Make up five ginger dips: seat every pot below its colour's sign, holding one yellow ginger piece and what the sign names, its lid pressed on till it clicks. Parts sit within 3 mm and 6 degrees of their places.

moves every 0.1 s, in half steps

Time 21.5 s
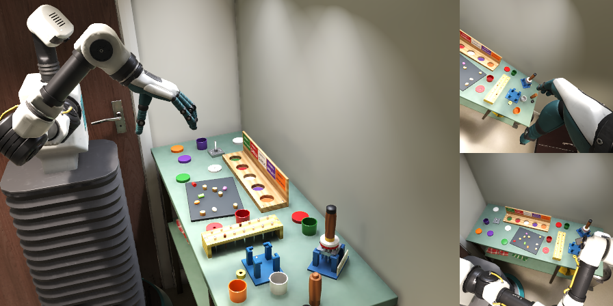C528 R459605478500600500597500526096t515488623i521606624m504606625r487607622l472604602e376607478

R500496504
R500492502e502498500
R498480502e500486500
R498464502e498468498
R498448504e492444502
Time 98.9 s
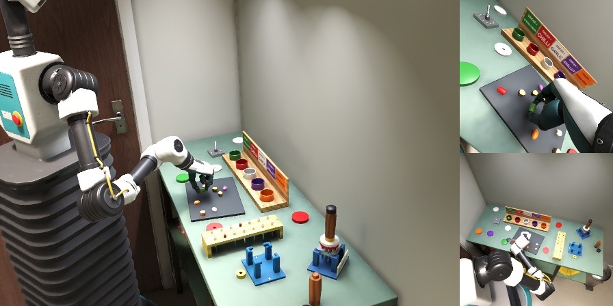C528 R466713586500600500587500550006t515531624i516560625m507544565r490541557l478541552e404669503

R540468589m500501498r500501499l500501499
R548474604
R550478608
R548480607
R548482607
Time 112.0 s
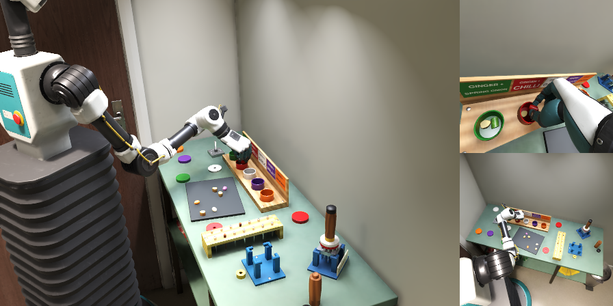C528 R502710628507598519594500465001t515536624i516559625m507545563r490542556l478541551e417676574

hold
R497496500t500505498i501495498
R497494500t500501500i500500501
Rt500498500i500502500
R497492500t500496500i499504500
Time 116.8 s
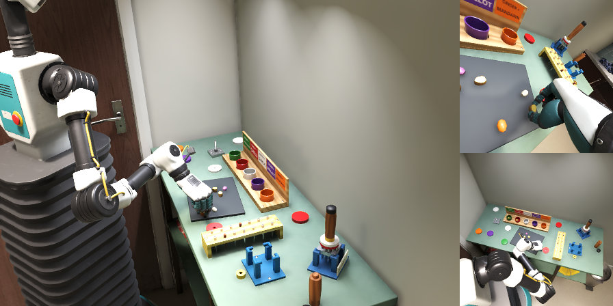C528 R467718555500600500586499450005t515532625i516559626m506543574r490540566l478539559e401668500

Rt501506498i501491497m500500498r500500499l501501499
Rt501511496i502488495m500500497r500500497l501501497
R497494503i502489496m500500497
R497484503t501512497i502489496m500500497r500500497l501500497
R507472514m500500497r500500497
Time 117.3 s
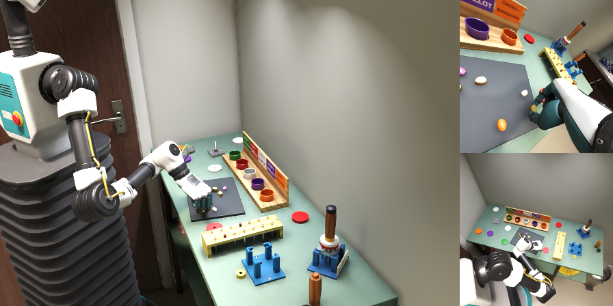C528 R467716555500600500586500450004t515532624i516557625m506544570r490540562l479540556e402667500

R521464531m500500497l500500498
R536464557500502500500m500500497r500500497l500500498
R552468578500504500500
R561474592500504500500t502511497m500500497r500501497l500501498
R565476597500504500500
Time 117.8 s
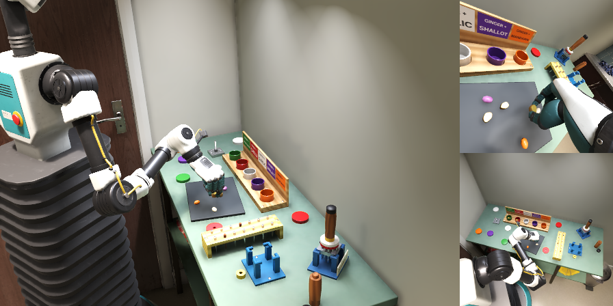C528 R478709572500600500585500448004t514532624i516557625m506544566r490541558l479540553e409676518

R563480596t503512497m500500497l500501498
R563482596498504499500m500501498r500501499
R564484594498504499500
R564486594501504498500
R564488594501504498500m500501499r499501499l500501500
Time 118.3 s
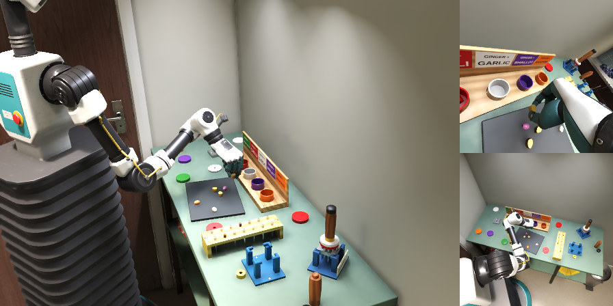C528 R493706593499600500584500445004t515532624i516557625m506545563r490542557l478541551e417680552

R564492594501504498500
R556498585
R545508570501502498500
R529516546
R513520522501502498500
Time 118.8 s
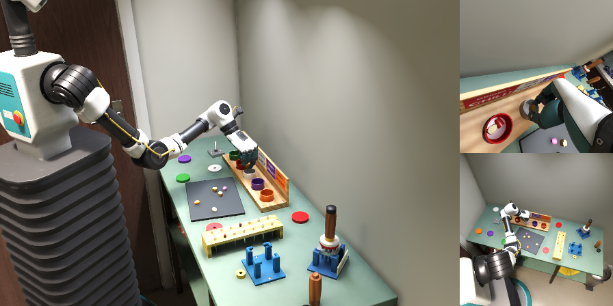C528 R507708613500600500582500443004t515532624i516557625m506546563r490542556l478542551e425672575

R502516504
hold
hold
hold
R497498500
hold
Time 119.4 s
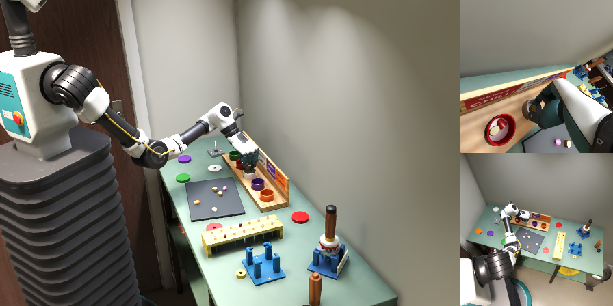C528 R507710613500600500582500443004t515532624i516557625m506546563r490542556l478542551e425671576

Rt501506498i500495498
R498492499t500501500i500499500
Rt500498500i500502500
R497490500t500496500i500504500
R496492499t500490500i499512500m500500502r500499502l500499501
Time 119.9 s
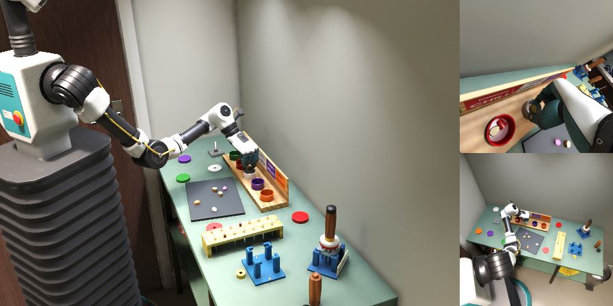C528 R507709613500600500582500443008t515530624i516560625m506546563r490542556l478542551e425671576

R497488500t500490500i499512500m500498506r500499504l501498505
R494484495497498500500t500495500i499508500m500499504l500499503
R489476485497494500500i500502500m500499506r500499506l501498503
R477474465496486502500t500501500m500500506l501498503
R462478439493480502500r500499505
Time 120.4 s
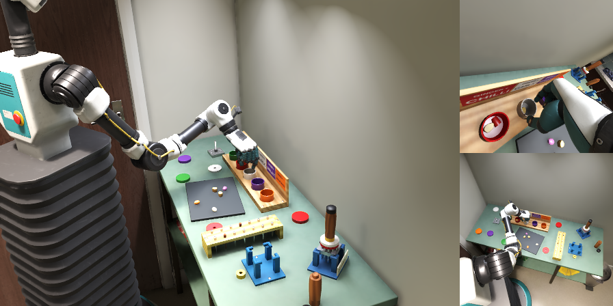C528 R505705610499600499584500446021t515522624i515571626m507544571r490540563l479539556e424673572

R451486419490474502500m500500503r500500502
R443496410490472502500m500500502r500500502l500500501
R441500405489470504500l500500501
R442504408489470504500
R442506408489470504500l500501501
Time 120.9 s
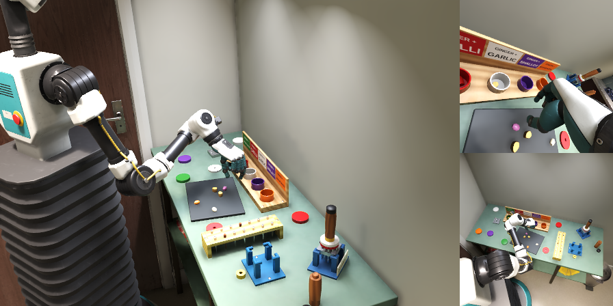C528 R492705588499599490595498469020t515522624i515571626m507544574r490540566l479538558e417680543

R444508408489470504500
R444512408489470504500
R445516411490470505500
R452522427492474503500
R465526449493480502500
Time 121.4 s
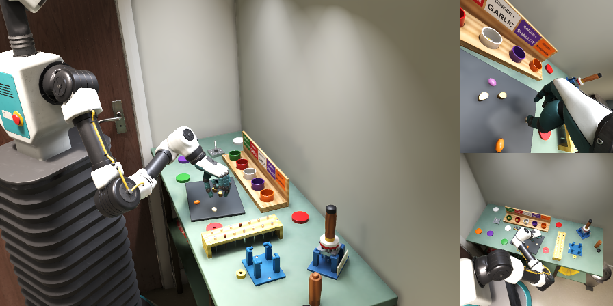C528 R479709565500598481600499494020t515522624i515571626m507544574r490540566l478539559e414668506

R478524473496488502500
hold
R499502502499498502500
hold
hold
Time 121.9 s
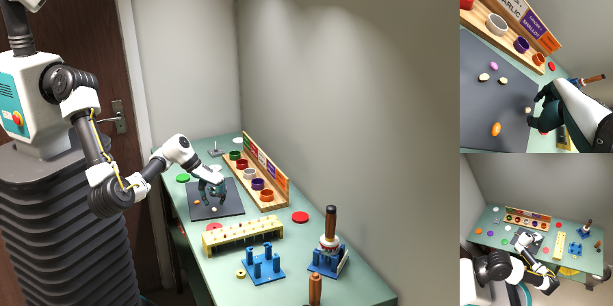C528 R476712561500598479600500500020t515522624i515571626m507544574r490540566l478539559e413664500

hold
hold
R499496502
hold
hold
hold
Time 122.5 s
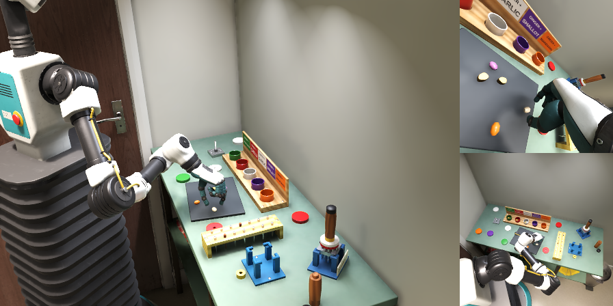C528 R476712561500598479600500500020t515522624i515571626m507544574r490540566l478539559e413664500

R499518502t500505500i500494500
R500536500
R500534500t500505500i500494500
R500518500t500505500i500494500
Rt500504500i500494500
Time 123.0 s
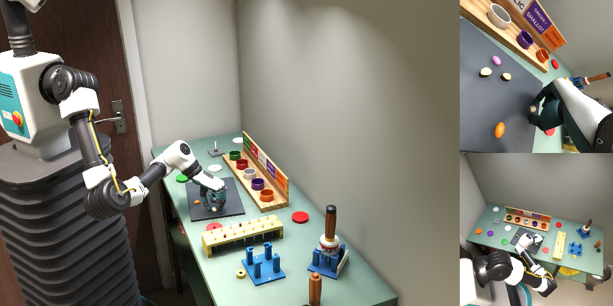C528 R476718560500598479600500500011t515528624i515564626m507544574r490540566l478539559e409667502

Rt500504500i501493500
Rt500505500i501492500
Rt500505500i501492499
Rt500502499i501494498
Rt501506498i502490497m500500499r500500499
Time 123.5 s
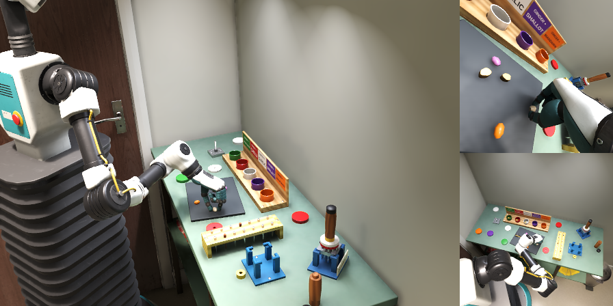C528 R477718560501598479600499500005t515532625i515559627m507544574r490540566l478539559e409667502

Rt501511496i502487495m500500497r500500497l501500497
Rt501513496i502486495
Rm500500497r500500497
R499496502m500500497r500500497l501501498
R497486503m500500497l501501498
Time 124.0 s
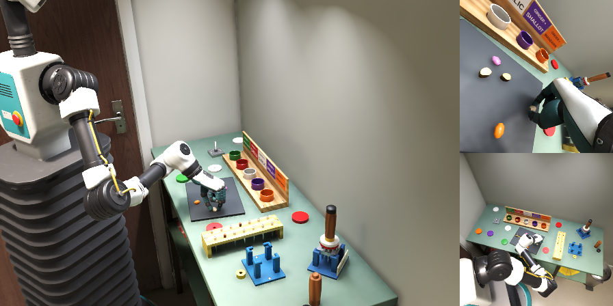C528 R477718560500598479600500500004t515533624i516558626m507544570r490540562l479539556e409667502

R505472512500496500500m500500497r500500497l500501498
R517462530500486500500
R533460554500476500500m500500497r500501497l500500498
R548464580500468500500
R557470593500464500500m500500497r500501497l500501498
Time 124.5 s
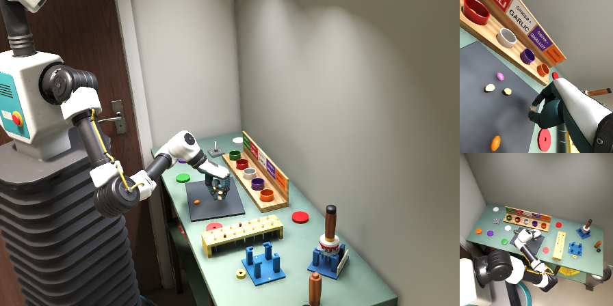C528 R482710569503598479599500514004t515533624i516558626m507544566r490541558l479540553e416667506

R560476599500462500500
R560480599500462500500m500501497r500501498l500501499
R559482597500464500500
R559484597501462498500
R560488596500462497500r500502499
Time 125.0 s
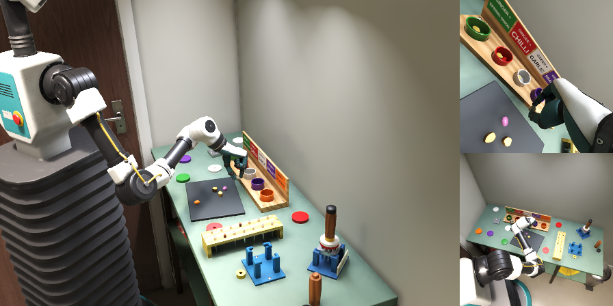C528 R498706594509598481589501545004t515533624i516558626m507545563r490542556l478541551e423675531

R555496589501466498500
R544506574501472498500
R528516547501480498500
R513522522501488498500
R502520504
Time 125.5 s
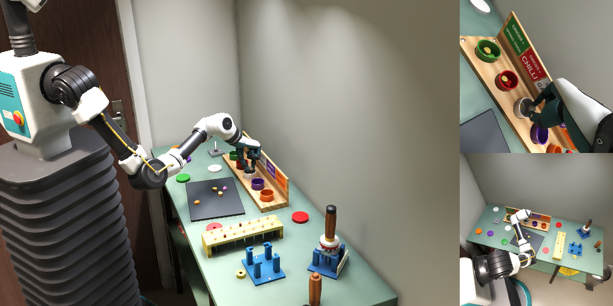C528 R509708610513598484577500564004t515533624i516558626m507545563r490543555l478541551e427675547

hold
hold
hold
hold
hold
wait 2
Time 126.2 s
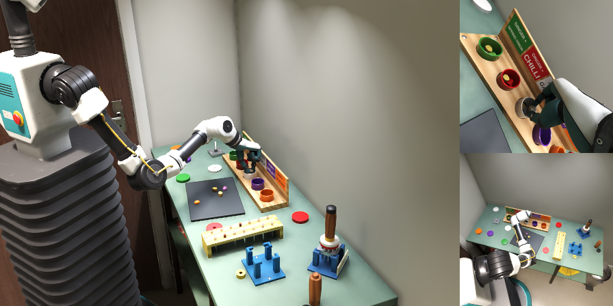C528 R509710610513598484577500564004t515533624i516558626m507545563r490543555l478541551e427675547

R497496497
hold
hold
hold
hold
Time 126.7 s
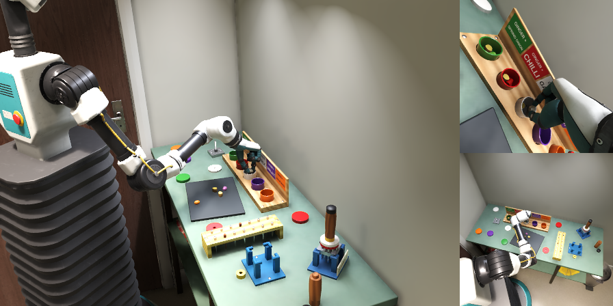C528 R509710609513598484577500564004t515533624i516558626m507545563r490543555l478541551e427675547

R497494500t501509498i501491498
R497492500t500503499i500497499
R497492500t500499500i500501500
R499492502t500496500i500503500
R499490502t500495500i499506500m500500501
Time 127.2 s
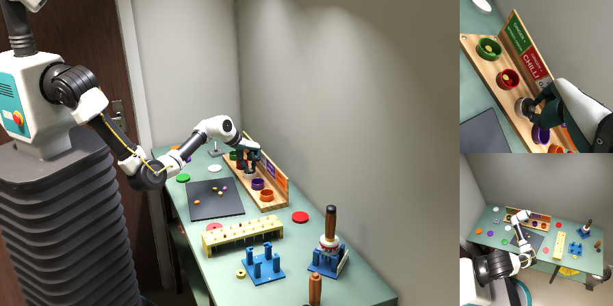C528 R509709609514598484577499564009t515530624i516561626m507545563r490543555l478541551e427675547

R497486500t500488500i499513499m500500502r500499502l500499504
R488480495500496503500t500494500i499510499m500499507r500498506l500499503
R475474489502494504500i500506499m500499504r500498504l501498506
R451478474505488507500i500501500m499499508r500498506l501499504
R427488459508484509500r500499505l501499504
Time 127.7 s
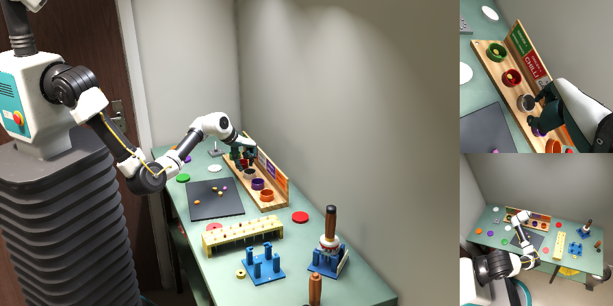C528 R502705606511599487573501568020t515523624i515572625m506544571r490541562l479539558e428674540

R411498448511482512500m500500502r500499505l500500502
R404506447511480512500m500500502r500500502
R404516450511480512500r500500501l500500501
R411522456511480512500
R432528466508484512500i500499500
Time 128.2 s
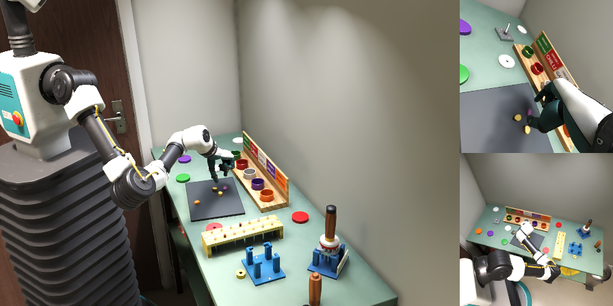C528 R480708594504600497561500580020t515523624i515572626m506543574r490540566l479539560e426662507

R456530478505488510500
R478520492503494505500
hold
hold
hold
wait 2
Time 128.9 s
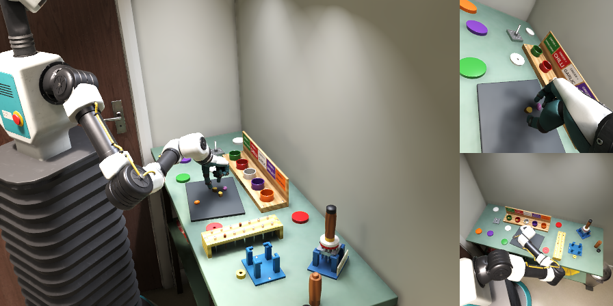C528 R475712592500600500558500582020t515523624i515571626m506543574r490540566l479539560e426657500

R500500506
hold
hold
hold
R500518500t500505500i500494500
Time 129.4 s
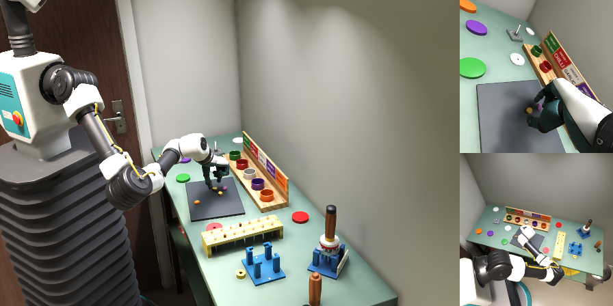C528 R476712592500600499558500582020t515523624i515571626m506543574r490540566l479539560e425658501

R500534500502500501500
R500534500t500505500i500494500
R499516502t500504500i501494500
R499504502t500504500i501494500
R499500502t500504500i501494500
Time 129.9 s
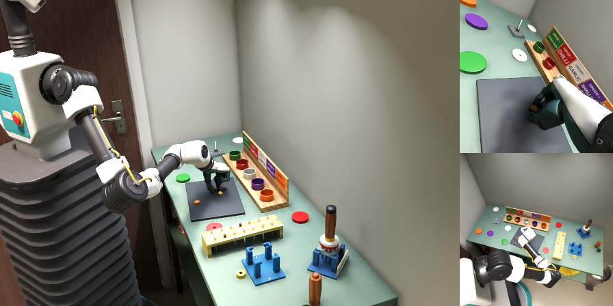C528 R476718592500600500558500582007t515530624i516562626m506543574r490540566l479539560e421662503

Rt500504500i500493500
Rt500504500i501493500
Rt500505500i501492499
Rt500503499i501494498
Rt500508497i501491496m500500498r500500498l500500498
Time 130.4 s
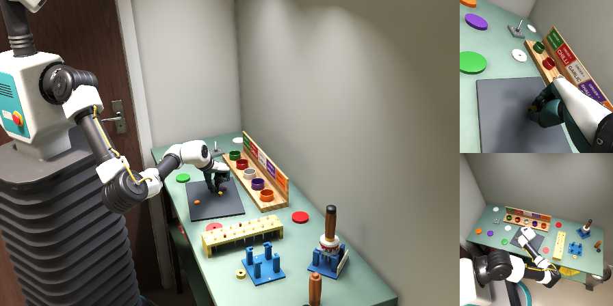C528 R476718592500600501558500582003t515532625i516557626m506543574r490540566l479539560e421662503

Rt501512496i502488495m500500497r500500497l501500497
Rt501513496m500500497
R499494502m500500497r500500497l501501497
R499486502m500500497r500500497
R503472503500502500500m500500497l500500498
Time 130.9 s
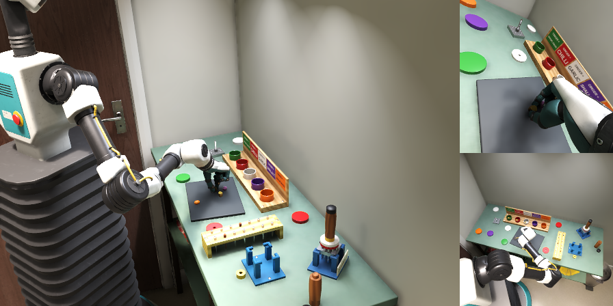C528 R476716592500600500558500582002t515533624i517557626m506544569r491540561l479540555e422661503

R513456503500510500500m500500497r499500497l500500498
R536450504500518500500
R566452506498524499500t502512496m500500497r500501497l500501498
R589460507498528499500
R600470509500530500500t502511497m500500497r500501498l500501498
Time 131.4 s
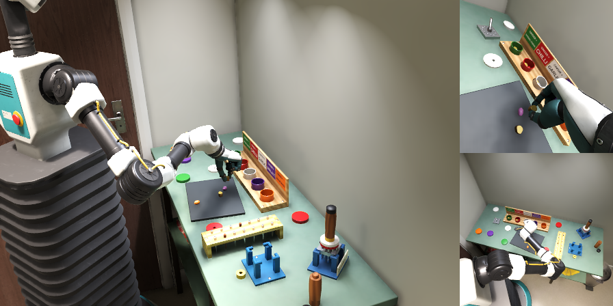C528 R490706592500600500572500570002t515534624i517557626m506544565r490541557l479541552e432655504

R604482507500530500500
R601490507500530500500
R590500506498528499500t502512496m500501499r500502499l500501499
R569512506500522497500
R541520504500514497500
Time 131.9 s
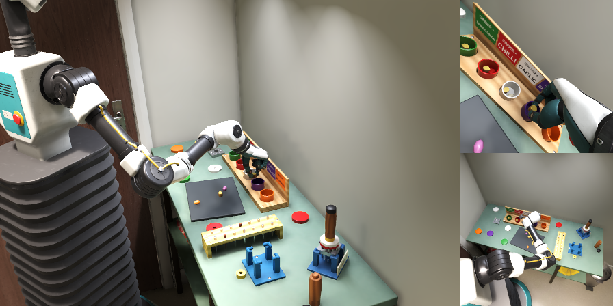C528 R513706594499600500586500552002t516534624i517557626m506545563r490543556l478542551e437662521

R517522501500508497500
R502516501
R497508500
hold
hold
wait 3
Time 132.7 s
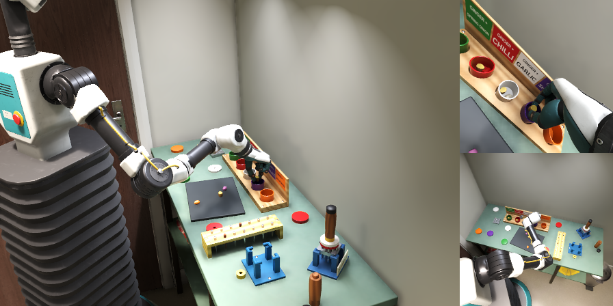C528 R514710594500600500587500550003t516533624i517557626m506545563r490543556l478542551e435665524

R497496500
hold
R497496500
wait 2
R499494502t501506498i500494498
Rt500500501i500499500
R499492502t500498500i500502500
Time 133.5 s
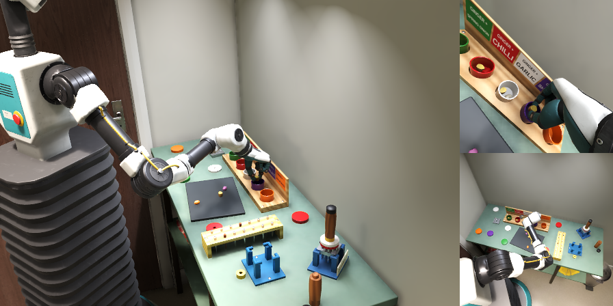C528 R514709594500600500587500550005t515532625i516557626m506545563r490543556l478542551e436665524

R497492500t500496500i500504500
R497490500t500490499i499513499m500500502r500499502l500499501
R494488500t500489500i499514500m500497504r500497503l501497503
R487482500500506500500t500495500i499509500m500499507r500498506l500499504
R474478499500514500500m500500506r500499504l500499503
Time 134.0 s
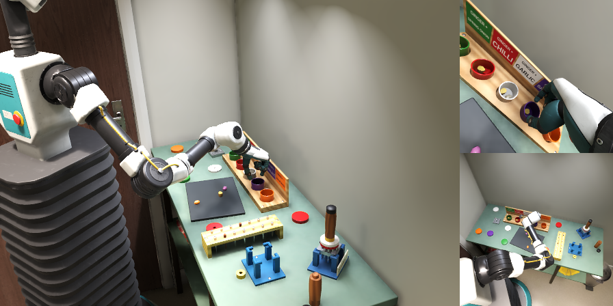C528 R513707593500600500588500547020t515522624i515571626m506543568r490540560l478540554e436664523

R453484500500524500500m500501506r500500503l500499506
R433494501499532502500m500500502r500500502
R422502499499536502500m500500502r500500502
R422506499500536500500m500500502r500500502l501500501
R422514499500536500500r500500502
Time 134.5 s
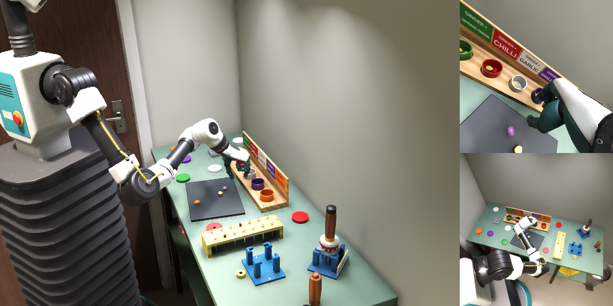C528 R496706593500600501598500521020t515523624i515571626m506543573r491540564l479539559e425671523

R425518499499536502500r500500502
R439524501499532502500
R457526501500524500500m500500501
R477518502500514500500
hold
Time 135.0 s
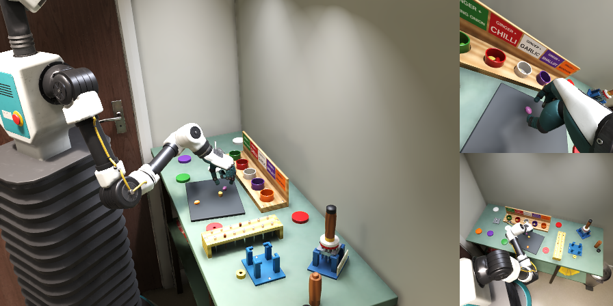C528 R484712593500600501600500500020t515523624i515571626m506543574r491540565l479539559e409680532

hold
R500498500
hold
R499508502t500504500i500494500
R500528500
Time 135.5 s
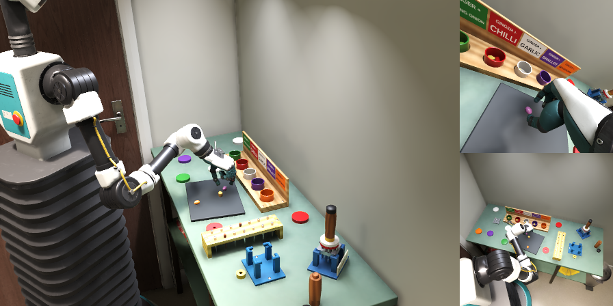C528 R485713593500600500600500500016t515525624i515568626m506543574r491540565l479539559e409681532

R500536500t500504500i500494500
R500526500t499504500i500494500
R499510502i500494500
Rt500504500i501493500
Rt500504500i501492499
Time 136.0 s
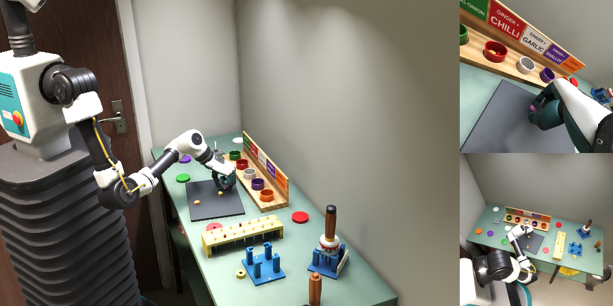C528 R485718592500600500600500500007t515530624i516560626m506543574r491540565l479539559e407681532

Rt500504500i501492499
R499502502499500502500t500499500i500495499
Rt501504499i501494498m500500499
Rt501509497i501491496m500500497r499500498l500500498
Rt502513496i502489496r500500497
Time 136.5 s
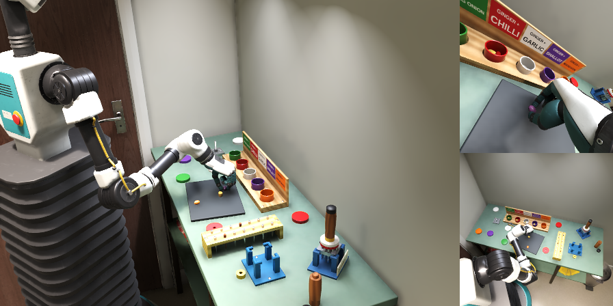C528 R485718592500600500600500500004t515531624i516556625m507543573r490540564l479539558e408681532

R496500502i502490497m500500497r500500497l501500497
R496498502m500500497r500500497
R497490500t501511497m500500497r500500497l501501497
R500480500500500500500i501489496m500500497r500500497
R514466499504506498500
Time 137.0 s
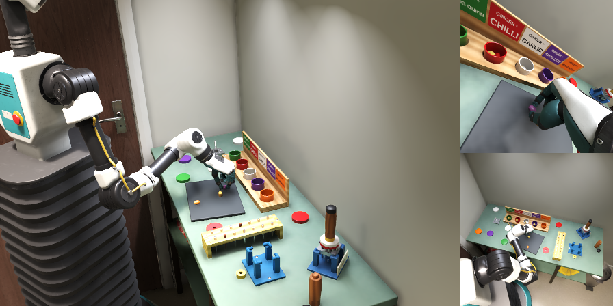C528 R485716592500600500600500500003t514533624i516556626m507543568r490540560l479540555e408681532

R533458499507514498500t502510497m500500497r500501497l500500498
R562456495513522498500
R583460492515528497500m500500497l500500498
R598468489518532497500
R598474489518530497500m500501498r499501499l500501499
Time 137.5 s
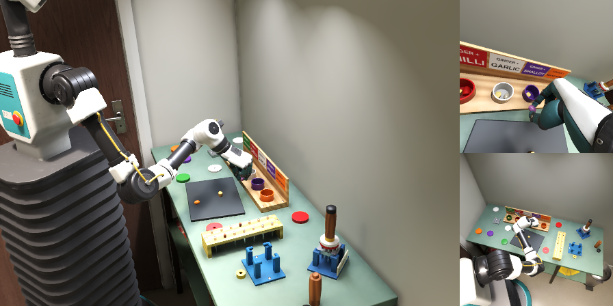C528 R504707591503599512597500478003t514532624i516556626m507544564r491541557l479540552e423675530

R582488491517526496500
R559502492511520496500
R531514498507512498500t503511497m500501499r500501499l500501499
R511518499
R500514500501502498500
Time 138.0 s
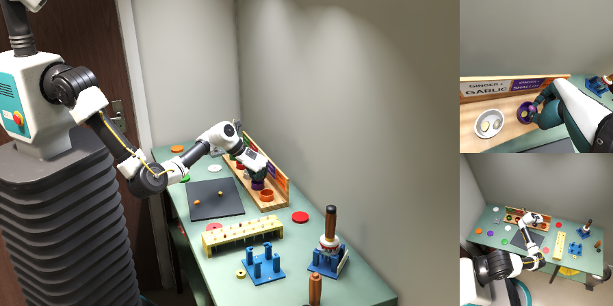C528 R515709590506598519594501466004t515532624i516556626m507546563r490542556l478542551e430671533

R497504500
hold
hold
hold
R499496502t501505499i501495498
R499494502t499500500i500499500
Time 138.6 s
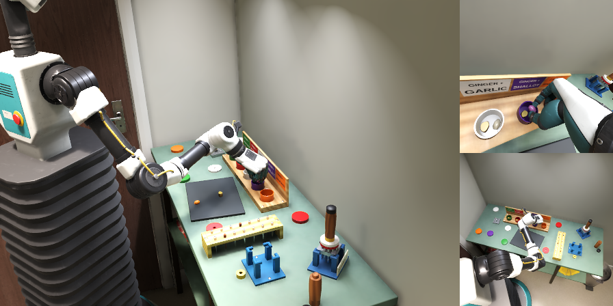C528 R515710589507598520594500466005t515532624i516556626m507546563r490542556l478542551e429672533

R499492502t500498500i500502500
R497490500t500496500i499504500
R497490500t501490500i499514499m500500502r500499502l500499501
R497488500t500489500i499514500m500498507r500498506l501498505
R490480499497498500500t500496500i499509500m500499504r500499505l500499504
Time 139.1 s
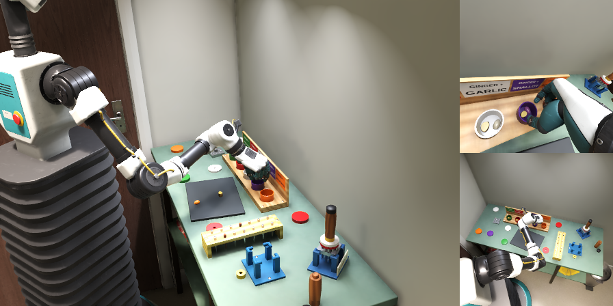C528 R515708589507598519594500466021t515521624i515570625m507544567r490541560l479540554e430671532

R476474498494494500500i500503500m500499507l501498504
R448478493490488502500m499500505r500500502l500499504
R424488490487484502500m499500505r500500502l501499504
R405500488486482504500i500499500r500500502
R400508485485480503500i500499500r500500502
